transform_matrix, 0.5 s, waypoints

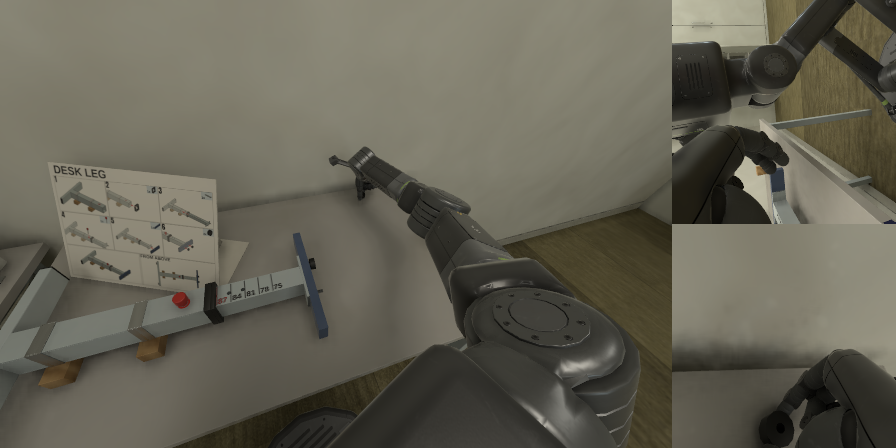R 598 -591 17, 0 0 -100, 52 -86 0, 13, tips 15 27 124, 15 66 125, 7 43 72, -10 40 64, -21 39 57. L 216 391 174, 49 -57 -66, 77 64 1, 81, tips 15 2 124, 23 -94 125, 6 -95 125, -10 -41 66, -22 -40 59. Base. Head -37 42. Camera 80 -51 579, 56 -45 -70, -61 -79 3
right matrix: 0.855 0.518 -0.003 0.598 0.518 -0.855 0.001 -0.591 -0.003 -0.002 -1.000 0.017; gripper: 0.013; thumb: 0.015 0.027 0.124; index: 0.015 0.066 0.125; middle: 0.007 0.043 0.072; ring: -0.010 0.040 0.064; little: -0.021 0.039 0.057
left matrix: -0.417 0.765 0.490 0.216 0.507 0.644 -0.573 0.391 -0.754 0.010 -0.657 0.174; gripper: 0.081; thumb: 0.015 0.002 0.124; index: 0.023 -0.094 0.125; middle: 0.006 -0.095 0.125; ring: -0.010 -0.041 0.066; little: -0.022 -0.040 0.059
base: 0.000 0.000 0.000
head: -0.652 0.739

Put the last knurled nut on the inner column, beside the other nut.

right matrix: 0.870 0.493 -0.021 0.597 0.492 -0.866 0.091 -0.575 0.027 -0.089 -0.996 0.070; gripper: 0.000; thumb: 0.016 0.039 0.121; index: 0.017 0.054 0.122; middle: 0.007 0.044 0.067; ring: -0.010 0.040 0.059; little: -0.021 0.040 0.053
left matrix: -0.417 0.765 0.490 0.216 0.507 0.644 -0.573 0.391 -0.754 0.009 -0.656 0.174; gripper: 0.082; index: 0.023 -0.095 0.125; middle: 0.006 -0.096 0.125; little: -0.021 -0.040 0.058
